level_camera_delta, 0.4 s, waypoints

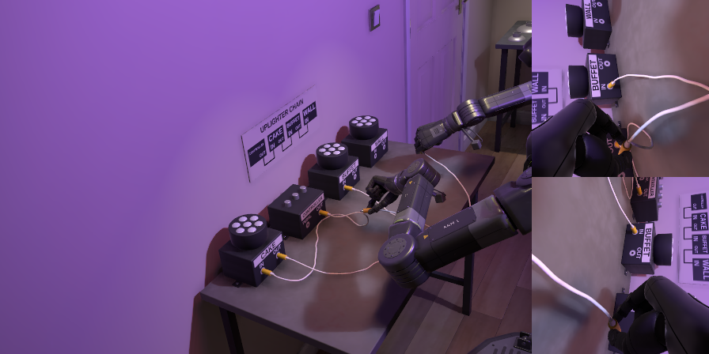R 419 885 1659, -23 73 64, -94 1 -34, 1, tips 15 35 124, 18 57 126, 7 45 63, -10 43 56, -22 42 51. L 188 886 1331, -69 72 -2, 2 -1 -100, 1, tips 15 -36 123, 16 -59 124, 6 -45 62, -10 -43 56, -22 -42 51. Base. Camera 962, -7 48 87, 99 14 0

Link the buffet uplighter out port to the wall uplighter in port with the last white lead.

R456498519500463501499t504517494i502483493m500500501r500500500l501500501 L524499603501534499499t501487496i502514495m500500500r500500500l500500500 B500500500
